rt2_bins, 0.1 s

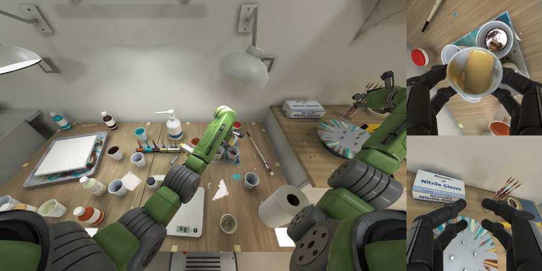R 626 -702 422, 79 -36 -50, -10 -88 47, 22, tips 18 -19 146, 18 19 146, -18 19 146, -18 -19 146. L 624 -143 147, 30 -20 -93, -81 47 -36, 49, tips 18 33 146, 18 -32 147, -18 -30 146, -18 30 146. Base. Head 0 48. Camera 113 -3 751, 67 0 -75, 0 -100 0

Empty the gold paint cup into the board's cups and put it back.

0 128 128 128 128 128 128 212 128 128 128 128 128 128 128 128 128 128 128 128 128 128 129 120 136 127 185 128 128 128 128 128 128 128 128 128 128 128 128 128 128 128 128 128
